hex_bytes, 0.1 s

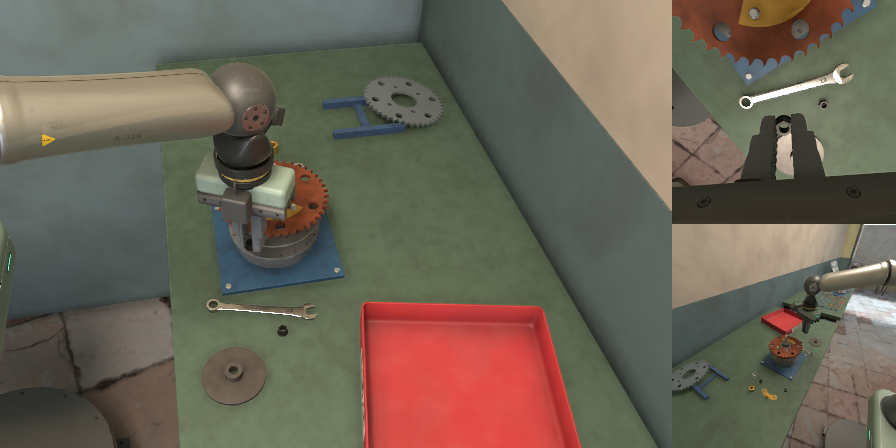R -85 634 568, 0 100 0, 97 0 -23, 11. Camera 777, 3 73 69, 100 -4 0

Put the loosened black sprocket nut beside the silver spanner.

7938308C1800800A44FFF
